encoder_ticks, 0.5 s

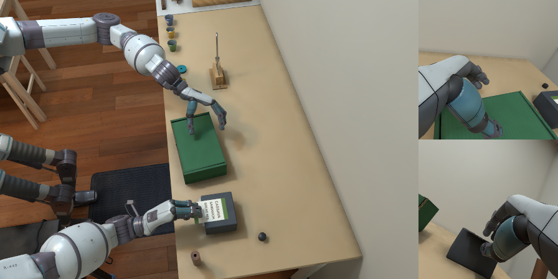R joints -42 111 28 111 -54 -65 147, 768 -445 79, 87 -1 -49, 49 1 87, 15, tips 22 41 153, 30 77 154, 6 77 154. L joints 100 28 -74 93 47 -43 86, 859 -134 127, 3 -70 -71, -100 -1 -4, 96, tips 21 0 153, 30 -116 155, 5 -116 154. Torso joints 380. Base. Camera 793 -811 1079, 6 55 -84, 99 -15 -3
1572,3310,2370,3307,1434,1309,3717,15,22,41,153,30,77,154,6,77,154,3183,2365,1206,3103,2583,1554,3027,96,21,0,153,30,-116,155,5,-116,154,380,0,0,2048

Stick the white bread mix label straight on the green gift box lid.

1568,3320,2374,3298,1441,1308,3720,8,22,45,153,30,73,154,6,72,155,3179,2368,1211,3118,2541,1560,3039,96,21,0,153,30,-116,155,5,-116,154,380,0,0,2048
